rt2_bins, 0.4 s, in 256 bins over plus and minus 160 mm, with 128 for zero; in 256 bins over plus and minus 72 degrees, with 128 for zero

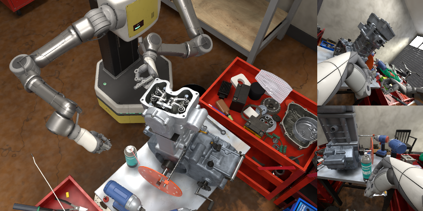R 462 -569 124, 12 57 -81, 99 -14 5, 0, tips 18 40 122, 19 62 124, 7 47 71, -11 45 64. L 416 -338 253, -1 -95 -30, -100 3 -7, 0, tips 23 -48 87, 19 -50 134, 6 -47 81, -11 -43 72. Camera 997 -830 1361, -35 38 -86, 73 69 1

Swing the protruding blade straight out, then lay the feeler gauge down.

0 115 180 173 154 126 122 255 128 128 128 128 128 128 128 128 128 128 128 128 128 121 127 128 128 128 255 128 128 128 128 128 128 128 128 128 128 128 128
